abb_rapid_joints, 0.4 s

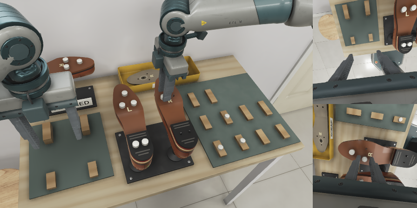R joints 120 -3 -108 84 -58 76 -22, 543 137 196, 0 0 -100, -98 -18 0, 30. L joints 139 77 -103 128 -60 110 -115, 363 414 276, 0 0 -100, 17 -99 0, 77. Torso joints 603. Base. Camera 77 268 736, 61 -14 -78, -14 -99 7
T_ROB_R: MoveAbsJ [119.9,-3.2,-108.1,84.2,-57.6,75.8,-21.8], vmax, fine, tool0;
T_ROB_R: g_MoveTo 29.9;
T_ROB_L: MoveAbsJ [138.7,77.4,-103.2,128.3,-59.5,109.9,-115.1], vmax, fine, tool0;
T_ROB_L: g_MoveTo 76.7;
Set_torso [603.1];
Set_base [0.0,0.0,0.0];

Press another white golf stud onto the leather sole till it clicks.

T_ROB_R: MoveAbsJ [122.5,7.4,-109.4,93.6,-57.9,75.5,-23.7], vmax, fine, tool0;
T_ROB_L: MoveAbsJ [138.6,77.3,-103.2,128.3,-59.5,109.8,-115.1], vmax, fine, tool0;
Set_base [0.1,0.0,0.0];
